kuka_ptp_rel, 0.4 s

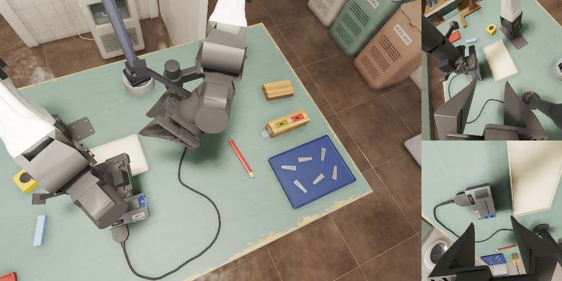R joints 14 1 104 69 78 -61, 337 -232 113, 5 23 -97, -97 24 1, 75. L joints 42 15 77 65 53 93, 272 -74 242, -17 -65 -74, -72 59 -36, 57. Camera 537 -127 742, -29 27 -92, 55 83 8

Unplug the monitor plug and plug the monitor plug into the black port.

R: PTP_REL {A1 -0.01, A2 -2.46, A3 -0.68, A4 3.12, A5 0.00, A6 0.00}
R: GRIP(74.5)
